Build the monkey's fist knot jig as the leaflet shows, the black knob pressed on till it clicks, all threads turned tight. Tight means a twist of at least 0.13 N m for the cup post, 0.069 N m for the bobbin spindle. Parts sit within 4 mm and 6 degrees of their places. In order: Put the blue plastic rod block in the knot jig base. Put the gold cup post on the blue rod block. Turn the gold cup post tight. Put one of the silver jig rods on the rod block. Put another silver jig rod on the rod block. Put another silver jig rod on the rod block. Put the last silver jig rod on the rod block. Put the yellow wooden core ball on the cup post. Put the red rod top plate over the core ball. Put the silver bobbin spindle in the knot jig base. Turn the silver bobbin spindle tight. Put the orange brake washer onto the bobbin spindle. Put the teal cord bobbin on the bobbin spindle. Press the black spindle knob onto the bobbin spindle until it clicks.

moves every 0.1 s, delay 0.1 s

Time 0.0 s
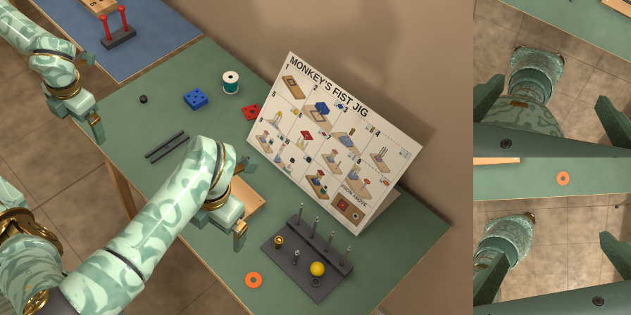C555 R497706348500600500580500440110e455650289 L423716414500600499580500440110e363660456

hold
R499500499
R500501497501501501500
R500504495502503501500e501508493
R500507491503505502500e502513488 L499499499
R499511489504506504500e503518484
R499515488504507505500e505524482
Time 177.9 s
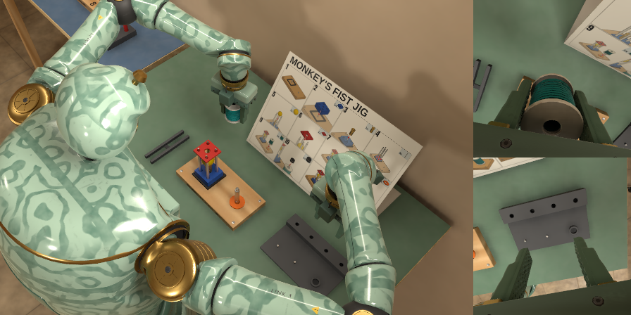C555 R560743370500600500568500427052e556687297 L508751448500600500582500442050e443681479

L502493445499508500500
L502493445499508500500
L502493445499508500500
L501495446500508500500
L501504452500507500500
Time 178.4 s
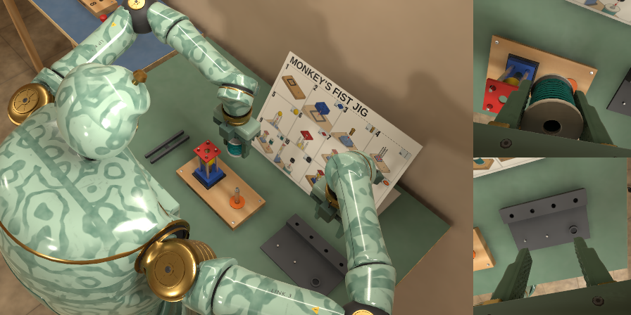C555 R560743370500600500568500427052e556687297 L509748418500600500572500431050e457679467

L501514461499505500500
L501525474499503500500
L500530486499502499500
L500526494
L500518498
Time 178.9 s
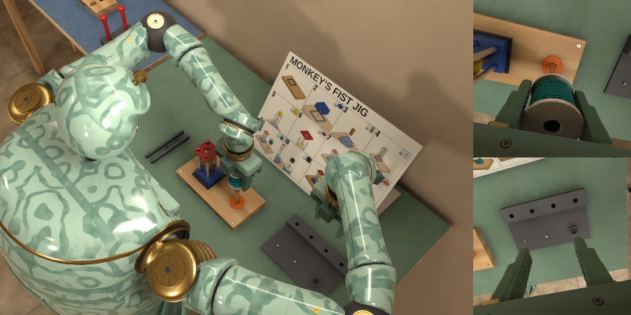C555 R560743370500600500568500427052e556687297 L510760406500600499568499426050e465686460

L500509500
hold
hold
hold
L499503500501500501500
L498507500
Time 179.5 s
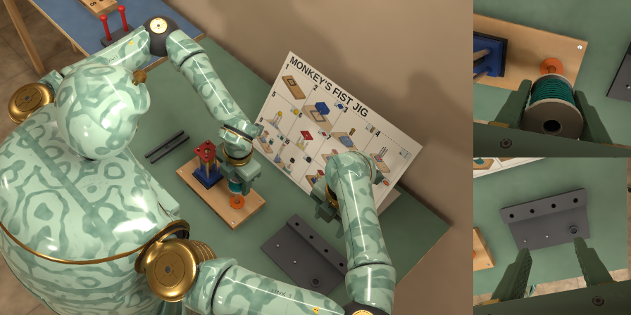C555 R560743370500600500568500427052e556687297 L510763406500600499568500426050e465688460

L499508500
L499507500
L499508500
L499510500
L500515500
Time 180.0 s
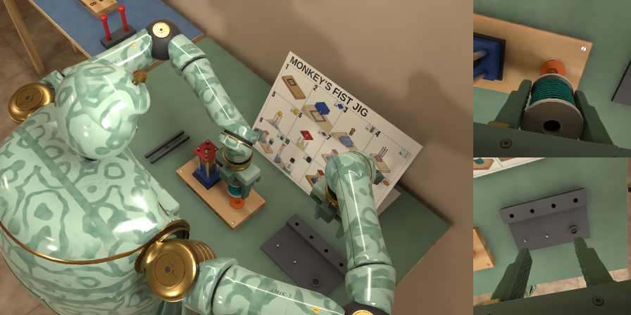C555 R560743370500600500568500427052e556687297 L509768406499600500568500426050e466691460

L500519500
L499521500
L499521500
L499520499
L499518499
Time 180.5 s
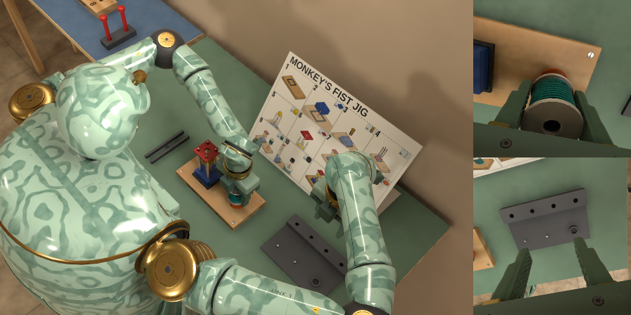C555 R560743370500600500568500427052e556687297 L509779406499600500568500426050e467698459

L499513499
L499508500
hold
hold
hold
L499500499500500500512
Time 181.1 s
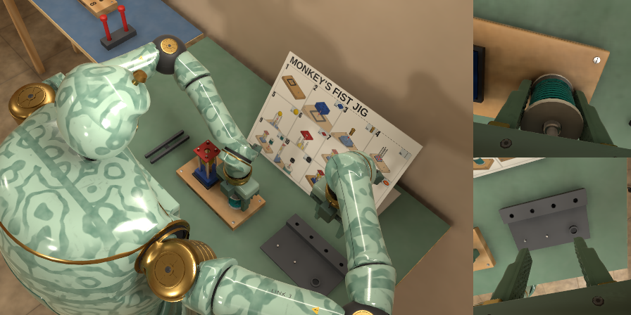C555 R560743370500600500568500427052e556687297 L509783406499600500568500427050e468700459

hold
hold
hold
L500496500
L500490500
L500481500
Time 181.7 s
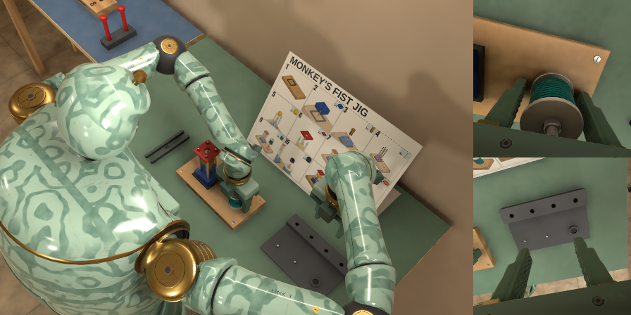C555 R560743370500600500568500427052e556687297 L509782405499600500568500426062e468699459

L499472500
L499466500e495482505
L500464500
L500464500
L500465500
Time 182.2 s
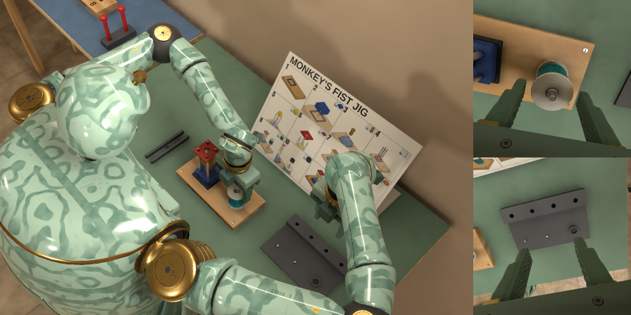C555 R560743370500600500568500427052e556687297 L509766406500600500568500426062e465689460

L499465500
L499464501
L496465505
L490466511500498501500
L483473520500496501497
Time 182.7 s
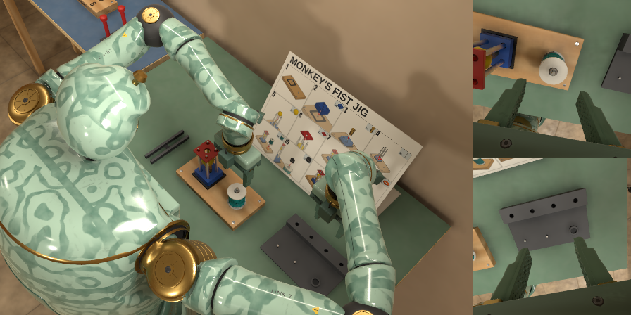C555 R560743370500600500568500427052e556687297 L508747407499600500568500427062e460677462

L477484530500495500500
L472496536500494500500
L469505539500494501500
L468510540500494501497
L468513540500493501500
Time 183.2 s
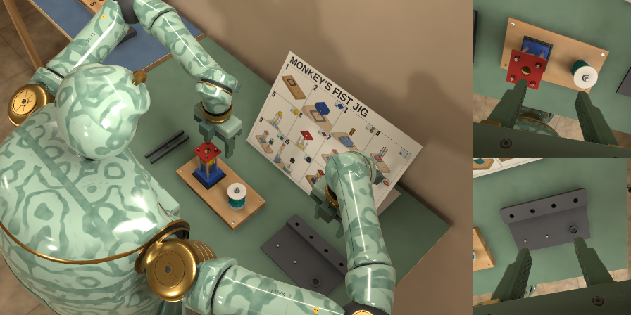C555 R560743370500600500568500427052e556687297 L495743425499600499575500434056e442675478

L468515540500493501500
L467516541500494500500
L467516541500494500497
L467516540500493501500
L468515540501493501500
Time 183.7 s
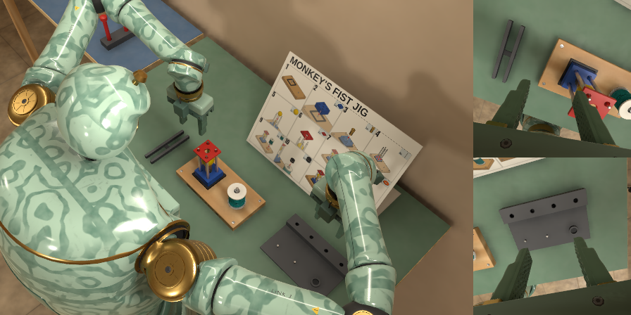C555 R560743370500600500568500427052e556687297 L477751446500600498582499443053e417681489

L468515540501493501500
L468516541500494501497
L467516541500494501500
L467515541501493500500
L468515541501493500500
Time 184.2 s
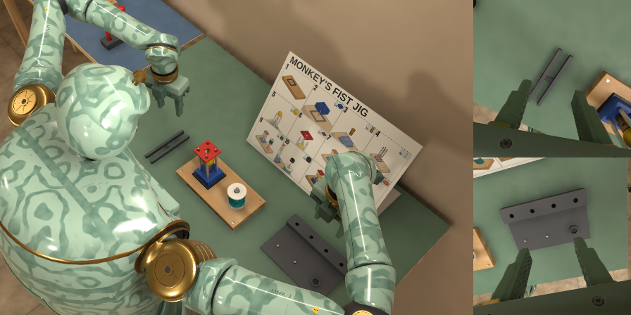C555 R560743370500600500568500427052e556687297 L460759468499600498589500454050e390688491

L468516541501493501496
L468516541500494501500
L468517540500494501500
L469518538501494501500
L474522532501494501500
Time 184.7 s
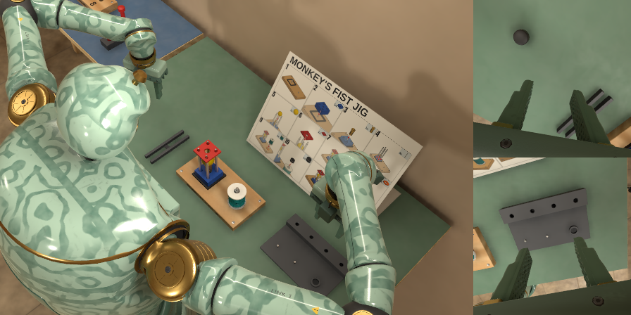C555 R560743370500600500568500427052e556687297 L443767489500600498593500465046e371695487

L481528525501496501500
L488528516501498500497
L494521507501499500497
L498512502
L499505500
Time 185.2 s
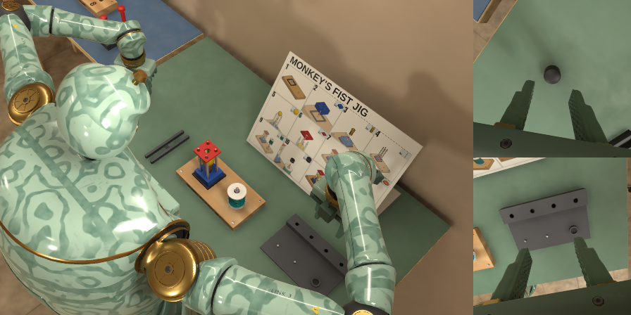C555 R560743370500600500568500427052e556687297 L436779499499600498595500469043e369699486

hold
hold
hold
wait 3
L500504502
L501509504
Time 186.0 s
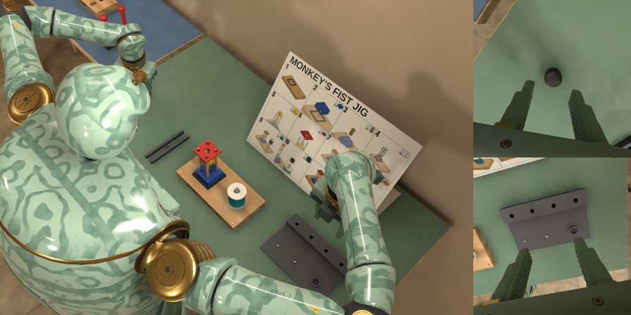C555 R560743370500600500568500427052e556687297 L436780499499600499595500470043e370699486

L501515504
L501518503
L500515501
L500510500
hold
